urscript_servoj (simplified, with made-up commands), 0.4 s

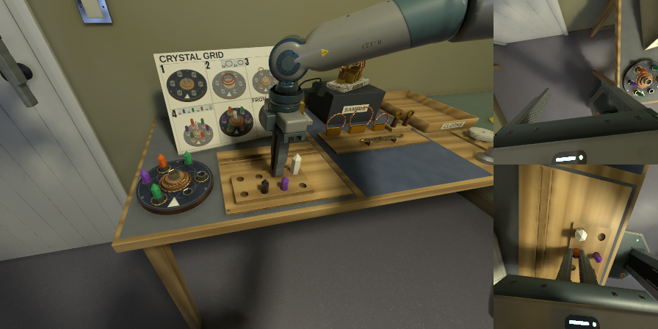R joints 134 34 -126 114 -59 71 -30, 525 -184 33, 0 0 -100, -100 -4 0, 15. L joints 135 41 -121 68 -60 104 -158, 639 404 214, 0 0 -100, 0 -100 0, 128. Torso joints 459. Base. Head -12 38. Camera 139 -18 369, 77 -17 -62, -21 -98 0
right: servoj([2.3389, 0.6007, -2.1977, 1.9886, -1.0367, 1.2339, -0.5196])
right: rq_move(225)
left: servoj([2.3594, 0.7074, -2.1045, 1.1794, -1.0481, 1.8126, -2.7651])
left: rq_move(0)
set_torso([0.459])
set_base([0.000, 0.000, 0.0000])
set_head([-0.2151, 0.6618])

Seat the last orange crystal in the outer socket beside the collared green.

right: servoj([2.3610, 0.5993, -2.1957, 1.9773, -1.0118, 1.2496, -0.5340])
right: rq_move(255)
left: servoj([2.3593, 0.7090, -2.1047, 1.1825, -1.0485, 1.8110, -2.7638])
set_torso([0.460])
set_base([0.000, 0.000, -0.0001])
